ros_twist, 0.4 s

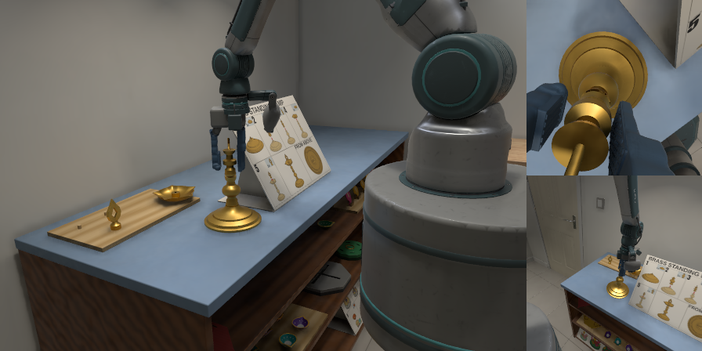R 549 -5 150, 0 0 -100, -74 -67 0, 42. Base. Camera -176 711 439, 64 -71 -30, -75 -66 -3

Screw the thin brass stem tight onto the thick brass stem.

twist: {linear: {x: 0.018, y: -0.004, z: -0.001}, angular: {x: -0.01, y: -0.01, z: 0.88}}
gripper: {position: 0.042}
cmd_vel: {linear: {x: 0.000, y: 0.000}, angular: {z: 0.000}}
